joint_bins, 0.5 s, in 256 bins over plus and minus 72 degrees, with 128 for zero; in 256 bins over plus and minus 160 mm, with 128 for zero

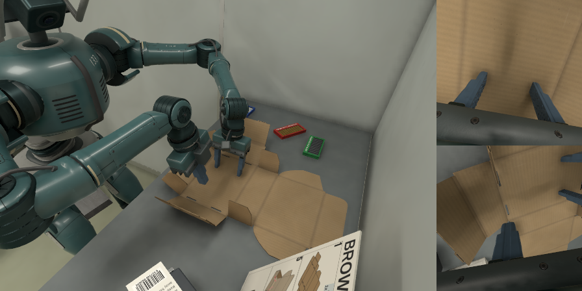R joints 91 27 -85 102 -99 82 -97, 479 -34 121, 23 17 -96, 12 97 20, 0. L joints 89 36 -101 92 -87 74 -42, 490 142 16, -1 -10 -99, -99 12 0, 70. Torso joints 333. Base. Camera 682 -477 596, -28 75 -60, 93 37 3

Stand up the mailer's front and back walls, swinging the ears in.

127 108 129 67 135 127 86 0 128 128 128 128 128 128 128 162 128 128 128 128
